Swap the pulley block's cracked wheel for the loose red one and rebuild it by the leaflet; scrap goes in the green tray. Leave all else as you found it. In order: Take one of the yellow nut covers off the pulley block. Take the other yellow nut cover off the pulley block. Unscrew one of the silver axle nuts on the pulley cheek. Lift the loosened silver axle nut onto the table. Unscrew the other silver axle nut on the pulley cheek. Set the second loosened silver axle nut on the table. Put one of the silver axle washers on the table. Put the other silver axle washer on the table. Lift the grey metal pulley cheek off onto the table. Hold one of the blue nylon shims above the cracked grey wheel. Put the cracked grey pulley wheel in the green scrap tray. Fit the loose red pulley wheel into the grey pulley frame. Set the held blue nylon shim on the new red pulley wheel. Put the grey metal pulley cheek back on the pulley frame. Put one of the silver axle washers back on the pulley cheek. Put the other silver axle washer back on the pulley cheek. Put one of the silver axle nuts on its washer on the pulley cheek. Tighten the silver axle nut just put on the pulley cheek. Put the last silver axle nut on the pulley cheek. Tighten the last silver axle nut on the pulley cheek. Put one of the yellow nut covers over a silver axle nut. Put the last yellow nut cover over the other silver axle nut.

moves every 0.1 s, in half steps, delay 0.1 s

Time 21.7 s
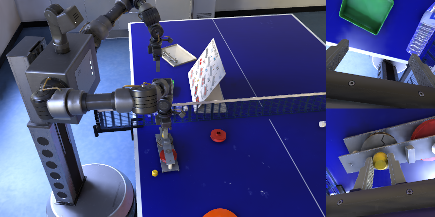C539 R498774533500600500516500401026e480677482 L486735636499600500516500401110e455651686

R500472500
R497474500
R499484499e497480500
Re499488501
hold
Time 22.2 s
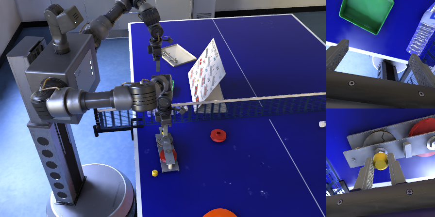C539 R498769533500600500516500401026e479673481 L486735636499600500516500401110e455651686

hold
hold
R500490500
R496480504
R474476518
R449482536
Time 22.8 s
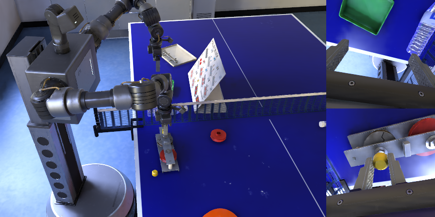C539 R498767534500600500516500401026e479672481 L486735636499600500516500401110e455651686

R428504551
R419532559
R425566554
R441584542
R463590525
